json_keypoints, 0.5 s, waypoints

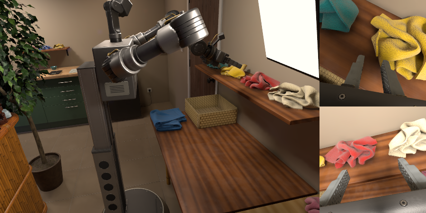R 617 -208 593, 88 9 -47, 10 -99 0, 88. L 679 213 492, 68 31 -67, 42 -91 0, 31. Base. Camera 201 -1174 822, 5 92 -40, 100 -8 -6
{"right": {"points": [512.0, -218.7, 649.0, 611.8, -154.1, 592.6, 622.9, -261.8, 592.7]}, "left": {"points": [597.5, 175.4, 572.2, 689.2, 189.3, 491.8, 668.0, 235.7, 491.8]}, "base": [0.0, 0.0, 0.000]}

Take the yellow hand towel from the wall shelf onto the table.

{"right": {"points": [512.3, -219.3, 648.8, 612.1, -154.7, 592.3, 623.2, -262.4, 592.4]}, "left": {"points": [632.2, 190.6, 537.9, 723.8, 204.5, 457.5, 702.6, 250.9, 457.6]}}
